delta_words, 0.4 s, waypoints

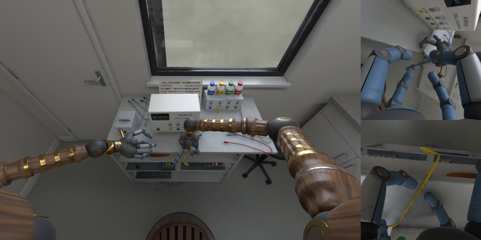R 57 911 488, -1 100 0, -77 -1 64, 27, tips 0 -23 163, 144 0 159, 0 23 163, -146 0 157. L -179 739 433, 69 59 43, 4 -62 79, 57, tips 0 38 179, 38 0 179, 0 -38 179, -38 0 179. Base. Head 0 50. Camera 1741, 0 77 64, 100 0 0

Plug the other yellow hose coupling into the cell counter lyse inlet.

R down 2 tipaway 0 close 8t500504500i503500497m500495500r501500500 L right 0 close 1t500501500i500500500m500499500r500500500
